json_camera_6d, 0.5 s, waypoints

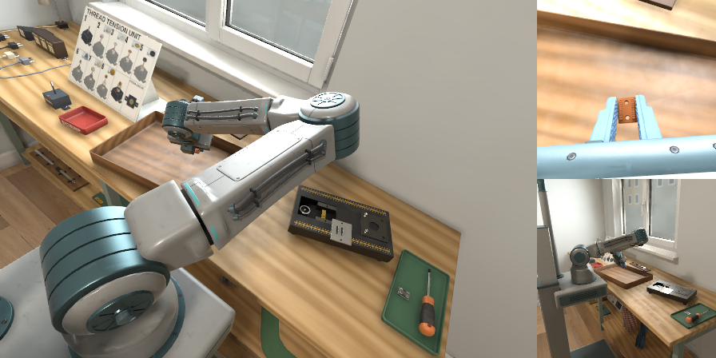R -222 -100 854, -8 17 98, 98 20 5, 21. Base. Camera 662, 18 -70 -69
{"arm": {"position": [-0.222, -0.100, 0.854], "rotation": [0.187, -0.965, 0.181, 0.979, 0.199, 0.047], "gripper": 0.021}, "base": [0.000, 0.000, 0.000]}

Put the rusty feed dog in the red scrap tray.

{"arm": {"position": [-0.407, -0.175, 0.881], "rotation": [0.139, -0.966, 0.219, 0.983, 0.162, 0.092], "gripper": 0.000}, "base": [0.000, 0.000, 0.000]}
